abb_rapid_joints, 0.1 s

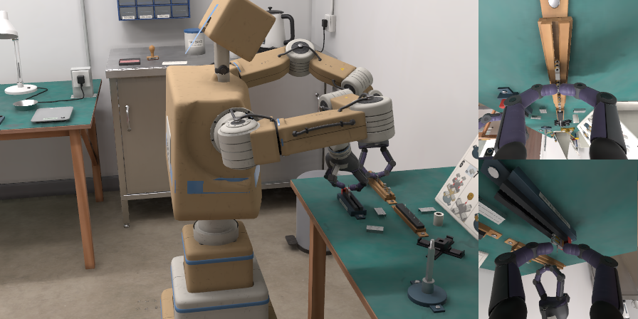R joints 102 8 -95 111 -67 -15 52, 383 8 40, 29 34 -89, -76 65 0, 13, tips 0 -15 129, 0 14 131. L joints 109 14 -123 70 -42 35 -21, 504 95 25, 0 -42 -91, 100 0 0, 0, tips 0 9 128, 0 -8 129. Torso joints 386. Base. Camera -156 -1520 729, 14 93 -35, 99 -16 -2
T_ROB_R: MoveAbsJ [102.1,7.8,-95.1,111.1,-67.4,-15.3,52.1], vmax, fine, tool0;
T_ROB_R: g_MoveTo 13.3;
T_ROB_R: Set_thumb [0.0,-15.5,129.5];
T_ROB_R: Set_index [0.0,14.4,130.5];
T_ROB_L: MoveAbsJ [108.7,13.7,-122.8,70.0,-41.8,34.9,-20.6], vmax, fine, tool0;
T_ROB_L: g_MoveTo 0.3;
T_ROB_L: Set_thumb [0.0,9.1,128.4];
T_ROB_L: Set_index [0.0,-7.8,129.4];
Set_torso [385.6];
Set_base [0.0,0.0,0.0];

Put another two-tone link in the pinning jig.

T_ROB_R: MoveAbsJ [103.1,6.9,-94.6,110.1,-68.5,-13.3,52.6], vmax, fine, tool0;
T_ROB_R: g_MoveTo 15.8;
T_ROB_R: Set_thumb [0.0,-17.8,130.7];
T_ROB_R: Set_index [0.0,14.7,130.4];
T_ROB_L: MoveAbsJ [108.9,13.6,-122.8,69.9,-41.9,35.1,-20.6], vmax, fine, tool0;
T_ROB_L: g_MoveTo 0.0;
T_ROB_L: Set_thumb [0.0,-1.9,122.4];
T_ROB_L: Set_index [0.0,9.2,118.4];
Set_base [0.1,-0.1,0.0];
